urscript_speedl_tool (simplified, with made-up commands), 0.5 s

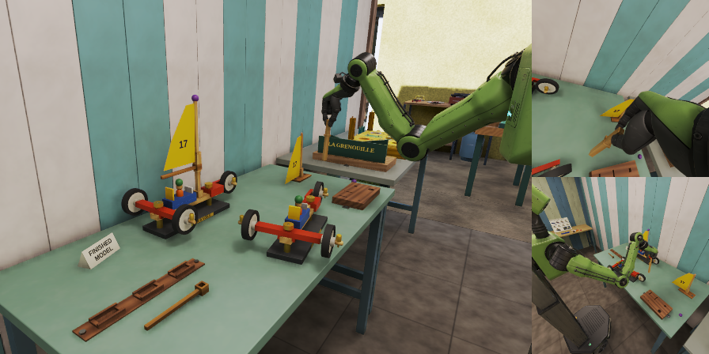R 223 180 1197, -4 100 7, -42 -8 91, 0, tips 18 37 123, 18 58 125, 6 45 63, -10 43 56. Base. Camera 493, 1 31 95, 100 -3 0

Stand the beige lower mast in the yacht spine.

speedl(in_tool([0.002, 0.000, 0.001, 0.00, 0.00, 0.00]), a=5)
rq_move(255)
set_thumb([0.000, 0.000, 0.000])
set_index([0.000, 0.000, 0.000])
set_middle([0.000, 0.000, 0.000])
set_ring([0.000, 0.000, 0.000])
set_base([-0.013, -0.001, 0.193])
